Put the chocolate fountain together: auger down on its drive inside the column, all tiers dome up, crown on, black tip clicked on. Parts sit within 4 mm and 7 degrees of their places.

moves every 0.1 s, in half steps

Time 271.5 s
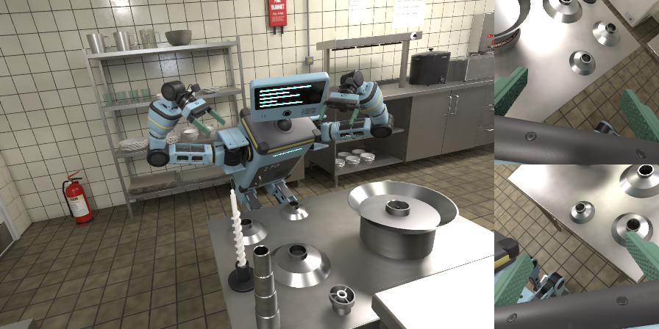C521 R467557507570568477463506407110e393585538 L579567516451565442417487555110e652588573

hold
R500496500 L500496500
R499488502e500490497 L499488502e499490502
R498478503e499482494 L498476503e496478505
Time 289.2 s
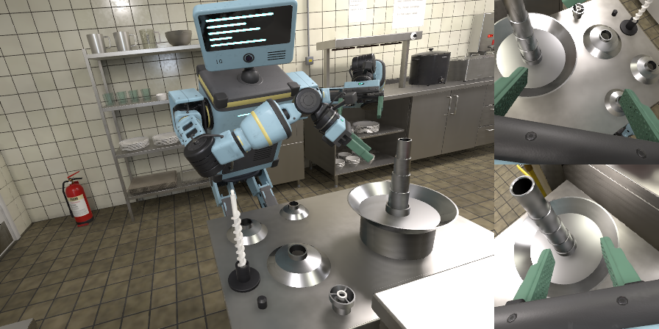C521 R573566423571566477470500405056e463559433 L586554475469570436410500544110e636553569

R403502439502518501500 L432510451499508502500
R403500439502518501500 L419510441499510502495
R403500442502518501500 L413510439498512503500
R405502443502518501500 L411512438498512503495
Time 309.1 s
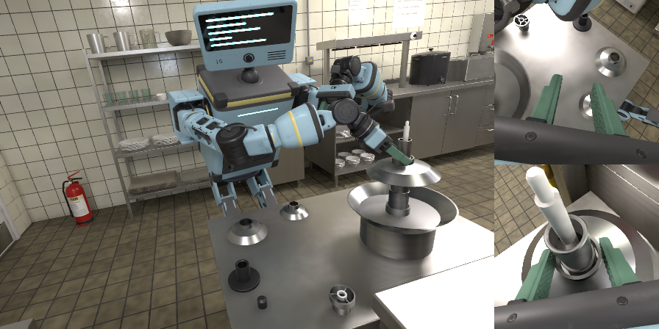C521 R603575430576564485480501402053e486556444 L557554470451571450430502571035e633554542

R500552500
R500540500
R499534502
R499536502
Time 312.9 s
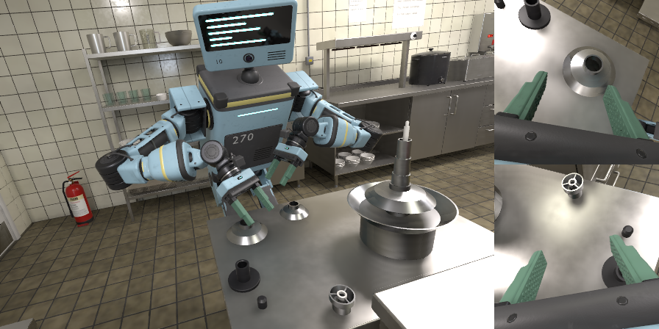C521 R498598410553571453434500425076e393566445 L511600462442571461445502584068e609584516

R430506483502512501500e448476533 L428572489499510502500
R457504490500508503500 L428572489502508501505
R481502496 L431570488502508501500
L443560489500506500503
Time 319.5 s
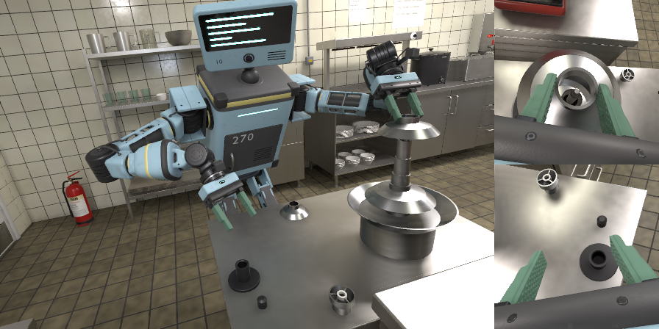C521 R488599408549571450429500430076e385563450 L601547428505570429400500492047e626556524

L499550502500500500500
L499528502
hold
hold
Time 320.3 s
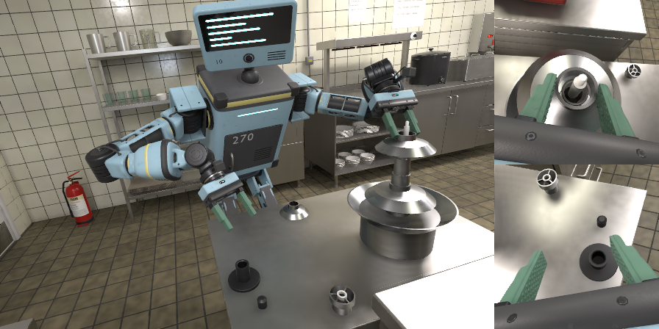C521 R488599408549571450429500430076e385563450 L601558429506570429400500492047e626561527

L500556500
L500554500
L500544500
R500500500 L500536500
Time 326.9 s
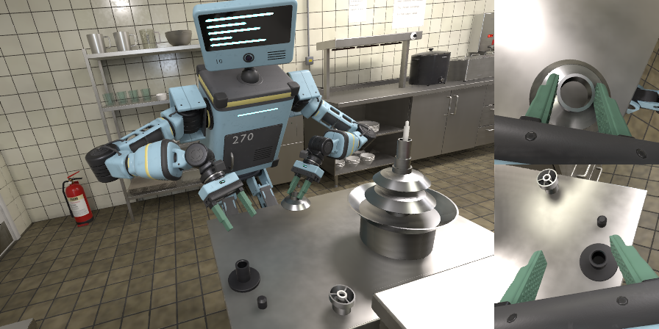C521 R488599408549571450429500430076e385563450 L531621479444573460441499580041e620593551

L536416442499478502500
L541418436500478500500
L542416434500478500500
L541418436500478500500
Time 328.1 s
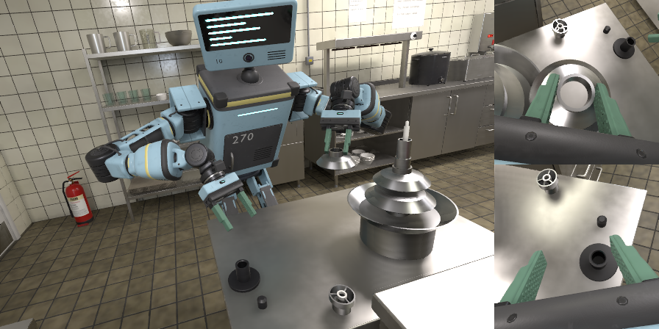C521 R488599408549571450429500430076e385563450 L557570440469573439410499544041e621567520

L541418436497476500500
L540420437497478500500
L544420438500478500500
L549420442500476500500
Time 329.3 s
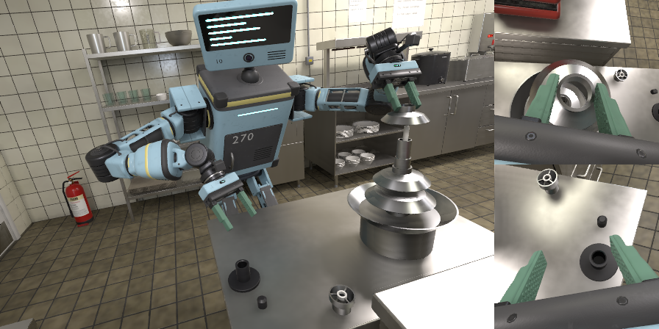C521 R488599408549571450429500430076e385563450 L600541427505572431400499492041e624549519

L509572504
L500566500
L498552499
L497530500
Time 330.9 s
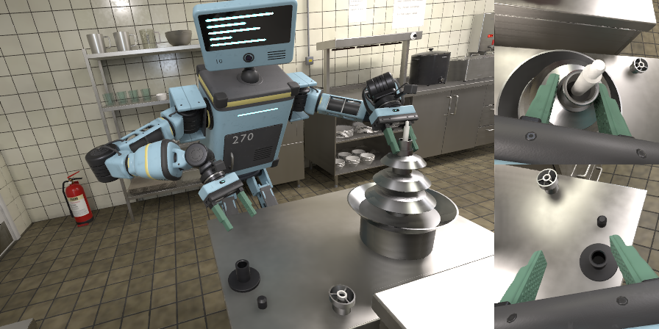C521 R488599408549571450429500430076e385563450 L601570427504573431400499492041e626564529

L500508500
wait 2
L501502498500498500523
hold
L500500500500500500500
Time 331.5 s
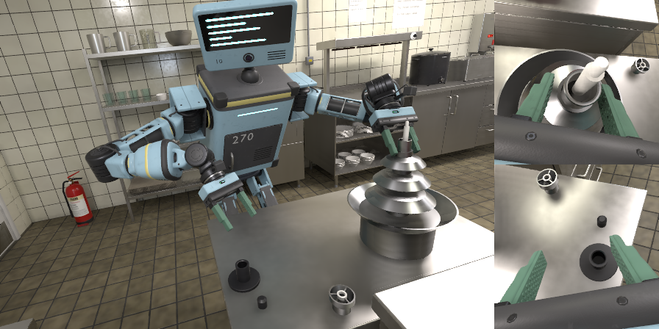C521 R488599408549571450429500430076e385563450 L601571427505572431400499491060e626565529

hold
R509504494 L499498512
R524512485498498499500 L499496532
R543522472498496499504 L498496556
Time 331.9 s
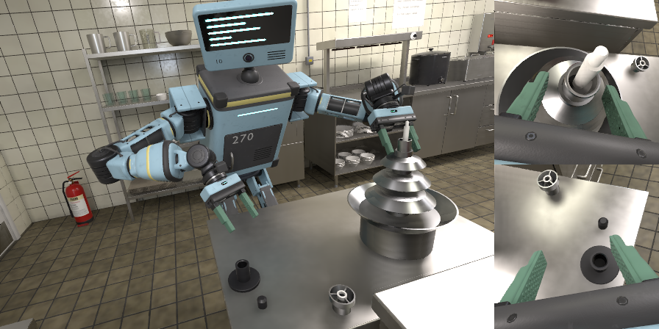C521 R490600406550571450429500429076e387564449 L601570430505572431400499492064e627565531

R563532460500496497500 L497496580498500499500
R579536452500496497505 L496508595
R584540448498494499500 L497526598498500499500
R585540447498494499500e585530467 L497534583
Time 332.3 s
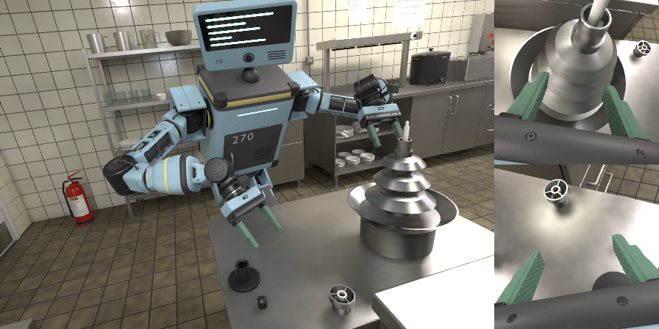C521 R506607397553570452432501427082e402573442 L600572449506571430400499491064e633565548

R585540447498494499500e584524471 L499528562
R584540445498494499505e585522477 L497518538500502500500
R584540445497494498500e589520482 L498508516
R583540447497494498500 L500504503500500500500
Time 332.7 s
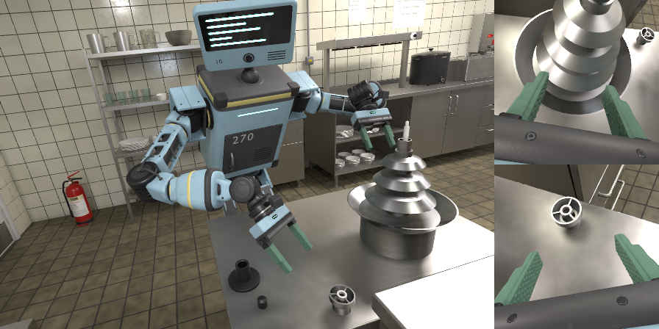C521 R524616385555569454436500424087e421577437 L599576459505571430400499492064e634565558

R581540449
R571534456498496499503
R554524468498496499500
R531514478498498499500
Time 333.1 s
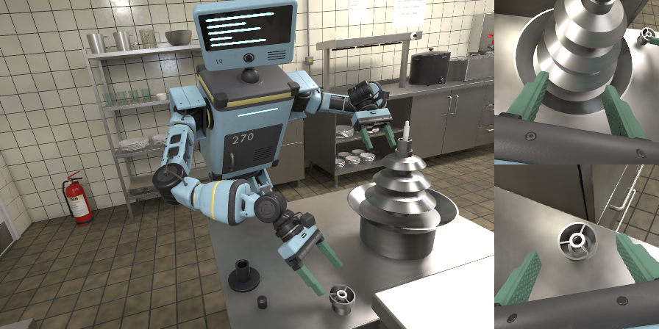C521 R539623376557568455438500421090e439579436 L599576458506571430400499492064e634565558

R513506490
hold
hold
R505510496500500500496
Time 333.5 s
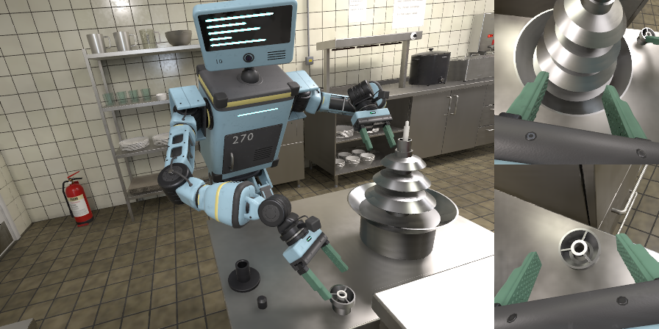C521 R541624375558568455438500421090e441580436 L599576458505571430400499492064e634565559

R509522492500500500488
R514532488 L500500500
R515536486500500500496
R516534489
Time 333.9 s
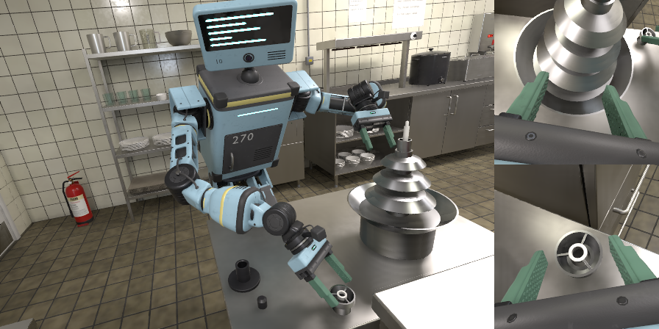C521 R544630373558568455438500421074e447581437 L599576458506571430400499492064e634565558

R510528490498500499500
R505516494
hold
hold
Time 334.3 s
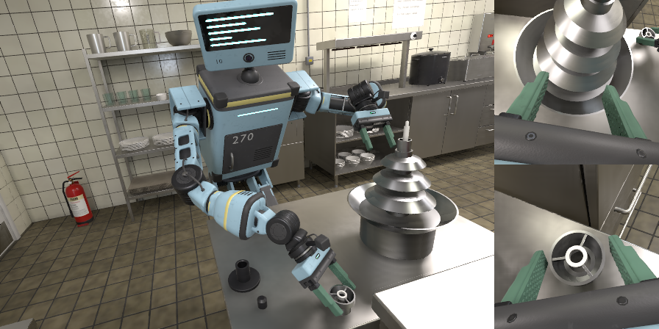C521 R545634371558567455438500421074e450583438 L599576458505571430400499492064e634565558

R500498500500500500460
R500498500500500500460
R500500500500500500460
R500500500500500500460
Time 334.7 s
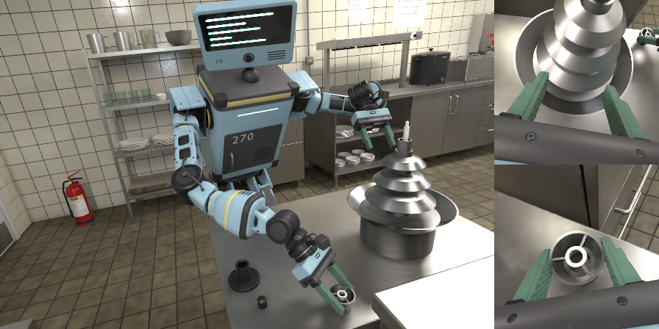C521 R545634371558567455439500421056e450582438 L599576458505571430400499492064e634565558

R500500500500500500490
R500500500500500500490
R500500500500500500490
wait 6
R500480500500498500500
R502456501500496500500
R510428507500494500500
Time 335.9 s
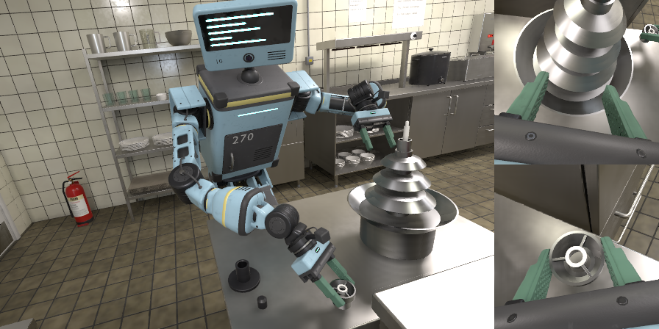C521 R546628372559567456440500420056e449581437 L599576458505571430400499492064e634565558

R521414518500490500500e490458480
R531406528500490500500
R540408537502490501500
R546408542500490500500
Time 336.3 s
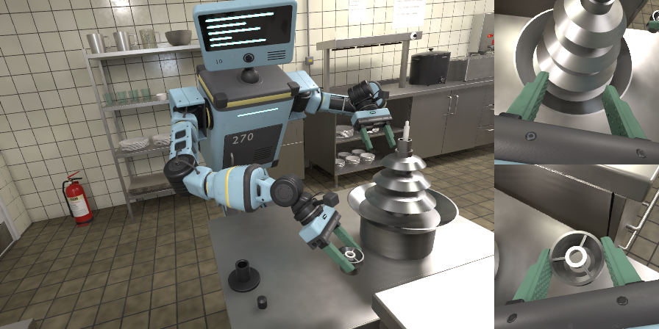C521 R552608378562568460446500416056e448572433 L599576458505571430400499492064e634565558

R548408543500488500500
R546410542500488500500
R546410542500490500500
R546410542500490500500
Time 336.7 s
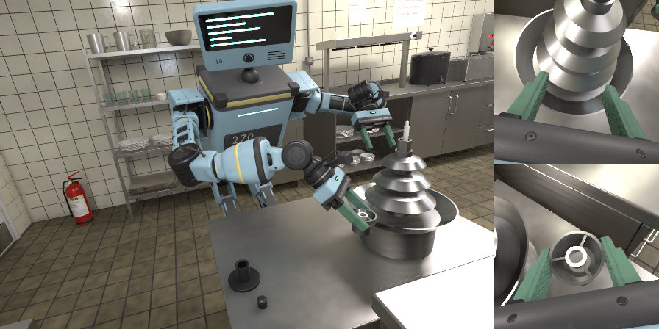C521 R562589388565568465453500412056e453564432 L599576458505571430400499492064e634565558

R546410542500490500500
R545410544501490498500
R545410544501490498500
R544410541500490500500
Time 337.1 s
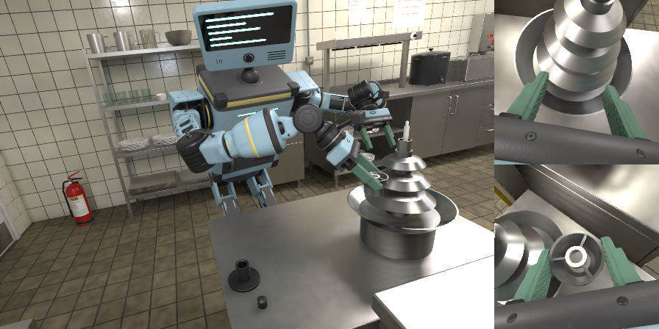C521 R572569397568567471460500408056e461555432 L599576458506571430400500492064e634565558

R546410542500490500500
R545410544500490500500
R545410544500490500500
R545412544500488500500
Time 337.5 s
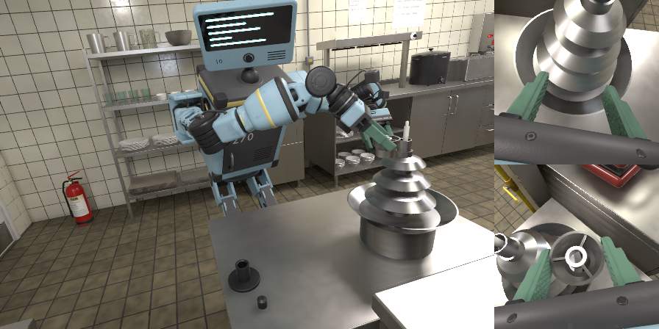C521 R581550407570568476467500406056e471543435 L599576458506571430400500492064e634565558

R548416546500488500500
R555426554500490500500
R564438561498490499500
R571462569498490499500
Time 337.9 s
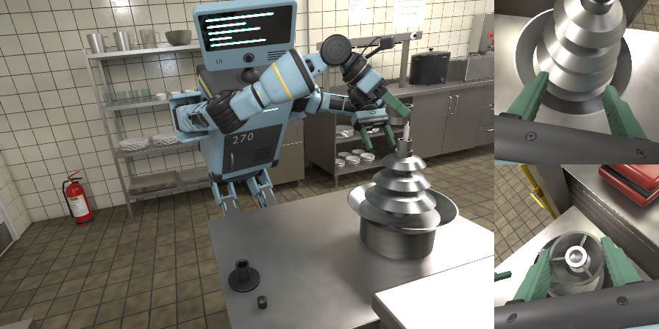C521 R591537417571568481474500403056e484532442 L599576458506571430400500492064e634565558

R573488570500490500500
R558524556500492500500
R538550536
R516558515501498498500
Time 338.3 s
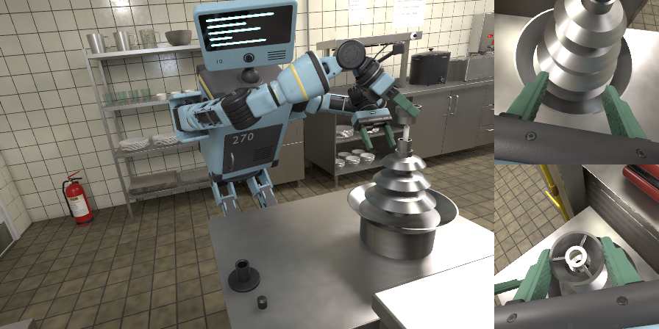C521 R604542430572568485480500402056e493532450 L599576459505571430400499492064e634565558

R504548505
R499528502
hold
R500500500
hold
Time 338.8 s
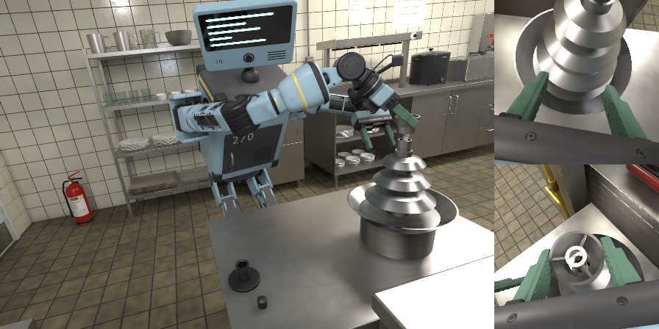C521 R604547430572568485480500402056e493536448 L599576459505571430400499492064e634565558

R500502500
R500508500
R500516500
R500520500
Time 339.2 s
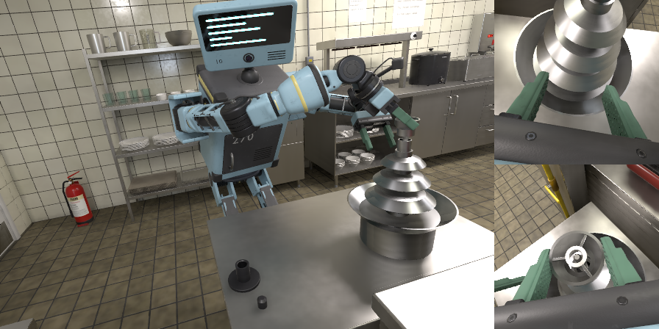C521 R604549430572568486480500402056e492537448 L599576458505571430400499492064e634565558

R500522500
R500522500
R500524500
R500524500
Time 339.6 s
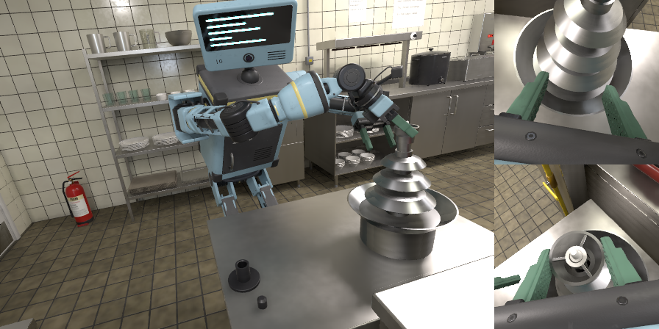C521 R604554430572568485480500402056e492540447 L599576458505571430400499492064e634565558

R500520500
R500510500
R500504500
hold
hold
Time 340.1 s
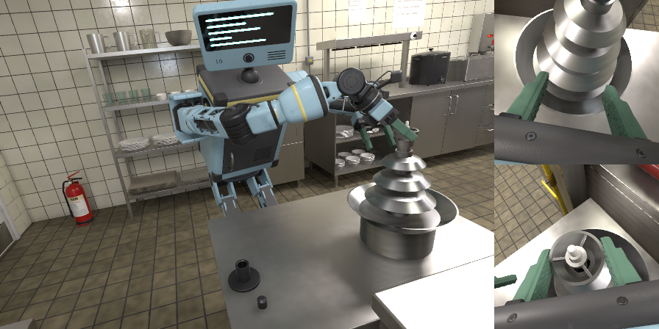C521 R604556430572567485480500402056e491542447 L599576459505571430400499492064e634565558

R500502500500500500524
hold
hold
hold
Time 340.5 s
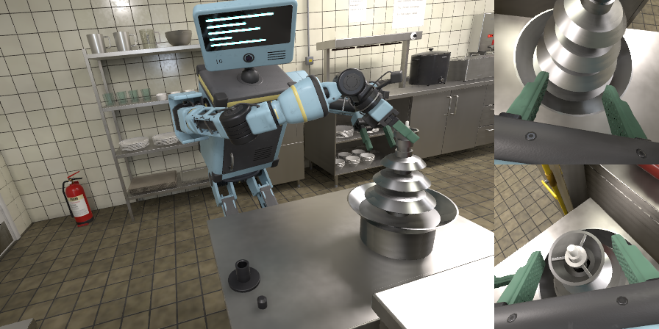C521 R604556430572567485480500402080e491542447 L599576458505571430400499492064e634565558

R489498502
R470496507
R444496511
R419494511
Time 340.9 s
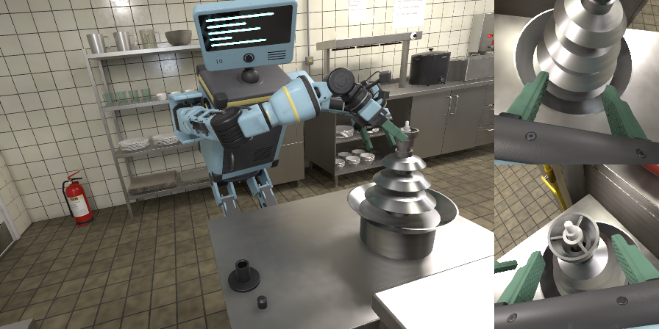C521 R598556431572567485480500402080e485543442 L599576458505571430400499492064e634565558

R406506502500496500497
R406528485500494500500
R413550469502492501500
R420558460502492501500
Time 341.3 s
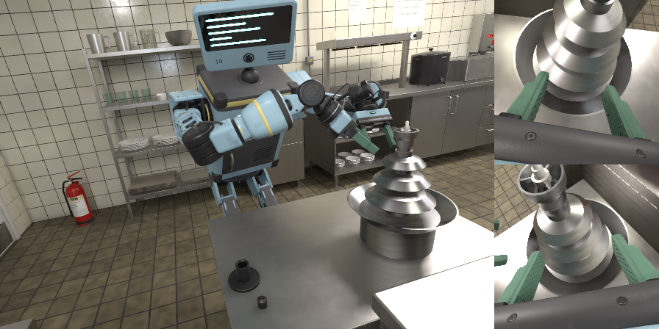C521 R576563427573567488484500401080e466550433 L599576458505571430400499492064e634565559

R422562457502492501500
R422562457500492500500
R421560455500490500494
R421560455500490500500
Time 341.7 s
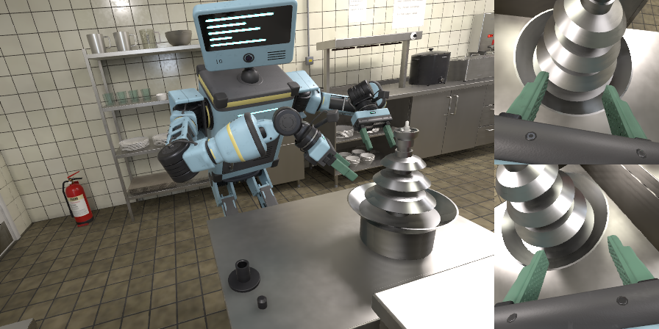C521 R562574419574567492489500401071e448560430 L599576458505571430400499492064e634565559

R422562457500492500500
R422564457500492500500
R422562457502492501496
R422560457502492501500
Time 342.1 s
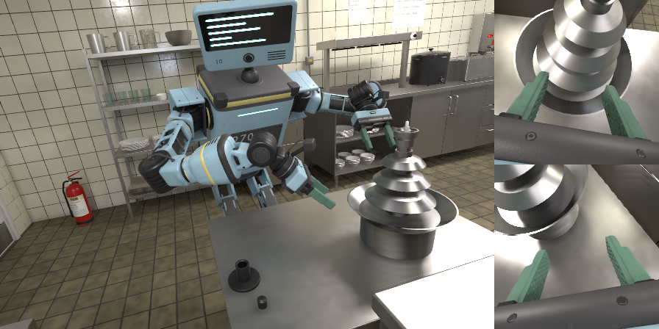C521 R545587409574567497495500400067e432567431 L599576458505571430400499492064e634565558

R422562457499492502500e439518514
R422562457499492502500
R421562458500490500496
R421562458500490500500
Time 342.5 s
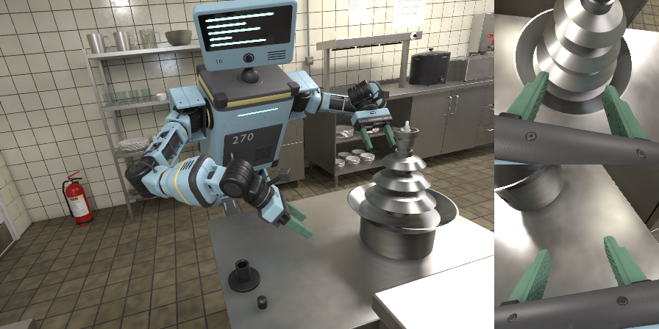C521 R527602399574568502503500400063e420572435 L599576458505571430400499492064e634565558

R422562457500492500500
R422562457500492500500
R422562457500492500496
R422560457500492500500
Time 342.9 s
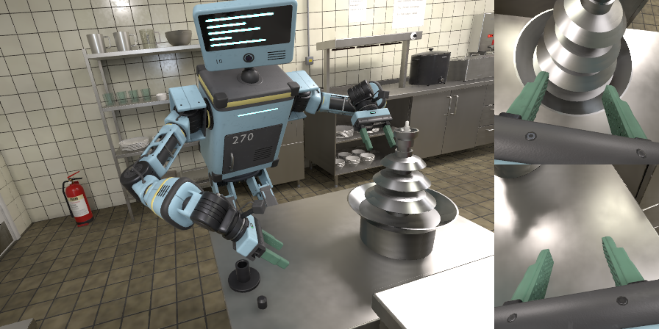C521 R510615389574567506509500400059e414576438 L599576458505571430400499492064e634565558

R423560459502492501500
R424560461502492501500
R435552463500492500497
R450540473
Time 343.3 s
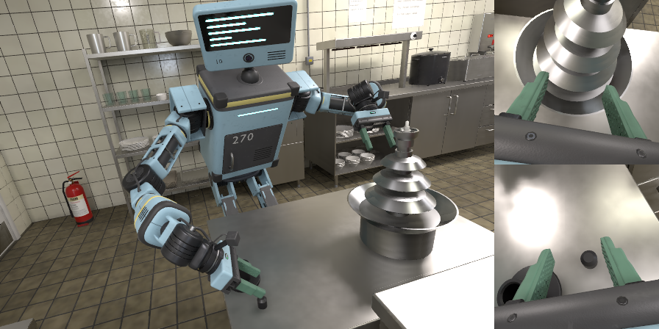C521 R496626381573567510514500401056e414579440 L599576458505571430400499492064e634565558

R472524484499498502500
R488510493
hold
hold
R500500500
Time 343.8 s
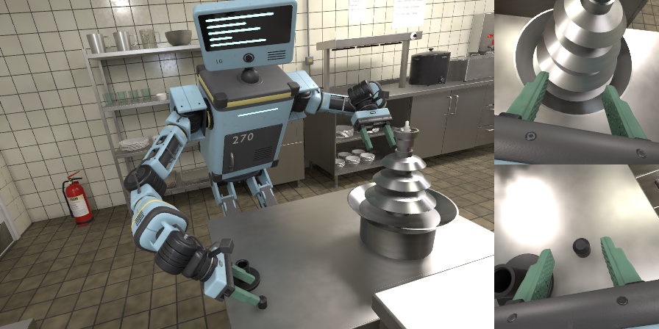C521 R493629379573568511515500401056e415580439 L599576458505571430400499492064e634565558

R506510499500500500492
R516528499
R524542501500498500486
R526546499
